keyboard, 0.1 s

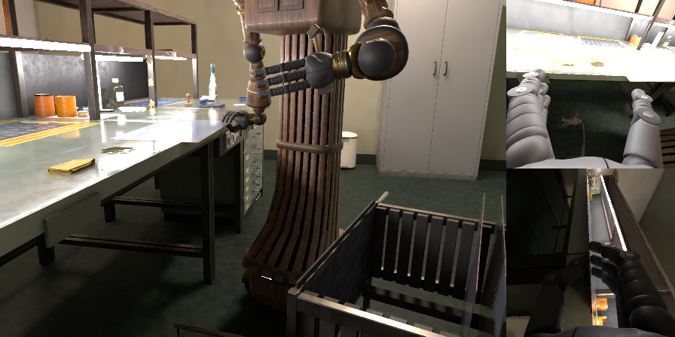R -116 244 1833, -63 0 -77, 0 -100 0, 0, tips 0 -8 144, 23 6 146, 0 6 146, -23 6 145. L 45 28 947, -92 22 33, 33 -6 94, 126, tips 0 76 145, 23 -74 147, 0 -74 147, -23 -74 147. Camera 1045, 0 24 97, 100 -1 0

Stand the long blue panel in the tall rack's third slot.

R> d3 r1 s5 e1
